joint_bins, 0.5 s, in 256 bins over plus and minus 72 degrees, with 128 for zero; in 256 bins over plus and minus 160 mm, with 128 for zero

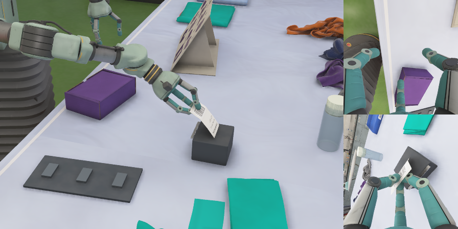R joints 104 49 -123 77 -148 47 69, 737 -464 950, 77 -28 -57, -54 20 -82, 0, tips 0 -9 145, 4 1 145, -5 1 145. L joints 104 34 -95 122 -121 103 66, 441 117 959, 17 0 -99, 97 18 17, 99, tips 0 58 147, 50 -29 147, -50 -29 147. Torso joints 308. Base. Camera 548 -1679 1656, 8 86 -51, 100 -8 3

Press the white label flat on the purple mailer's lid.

136 129 127 132 134 133 120 73 128 128 128 128 128 128 128 128 128 128 128 128 128 128 128 128 179 128 128 128 128 128 128 128 128 128 128 128 128 128
